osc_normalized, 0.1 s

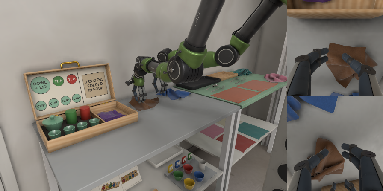R 641 -67 936, -11 0 -99, -99 3 11, 33, tips 0 -26 145, 12 24 146, -12 24 146. L 637 106 917, -2 -1 -100, 100 -8 -2, 33, tips 0 26 146, 12 -25 147, -12 -25 146. Base. Camera -192 709 1290, 75 -58 -32, -61 -79 -1

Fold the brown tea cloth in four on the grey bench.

[0.028, 0.026, -0.021, 0.001, 0.018, 0.000, 0.48, 0.000, 0.000, 0.000, 0.000, 0.000, 0.000, 0.000, 0.000, 0.000, 0.008, -0.002, -0.024, 0.000, 0.000, 0.000, 0.47, 0.000, 0.000, 0.000, 0.000, 0.000, 0.000, 0.000, 0.000, 0.000, 0.000, 0.000, 0.000]
